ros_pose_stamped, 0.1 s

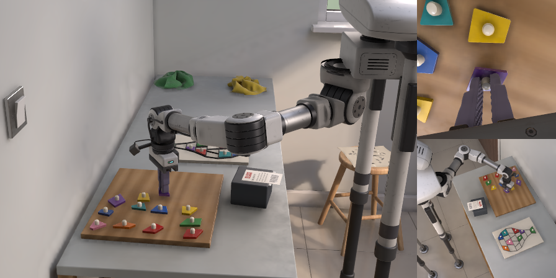R 736 -40 49, 0 0 -100, 48 -88 0, 11. Base. Camera 579 1520 851, 2 -92 -38, -100 -2 2
pose: {position: {x: 0.7364, y: -0.0399, z: 0.0491}, orientation: {x: 0.969, y: 0.246, z: -0.003, w: 0.000}}
gripper: {position: 0.0111}
base: {forward: 0.0000, left: 0.0000, turn_left: 0.000}

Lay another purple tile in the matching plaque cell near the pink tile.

pose: {position: {x: 0.7333, y: -0.0504, z: 0.0661}, orientation: {x: 0.974, y: 0.228, z: -0.003, w: 0.000}}
gripper: {position: 0.0056}
base: {forward: 0.0001, left: 0.0000, turn_left: 0.000}
